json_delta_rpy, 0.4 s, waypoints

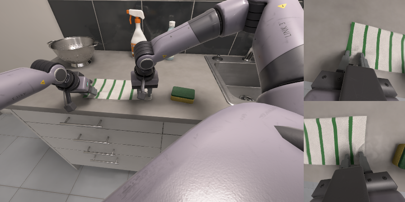R 469 -291 929, 30 -16 -94, -53 -85 -2, 31. L 626 -111 930, 44 -41 -80, -66 -75 2, 31. Camera 122 -52 1269, 57 -46 -68, -63 -78 0

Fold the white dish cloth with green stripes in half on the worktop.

{"right": {"position": {"x": -4.5, "y": -6.8, "z": 0.2}, "rotation": {"roll": 0.0, "pitch": 0.0, "yaw": -0.5}, "grip": 0.37}, "left": {"position": {"x": 4.6, "y": 7.4, "z": 0.0}, "rotation": {"roll": 0.4, "pitch": 0.2, "yaw": 0.5}, "grip": 0.37}}
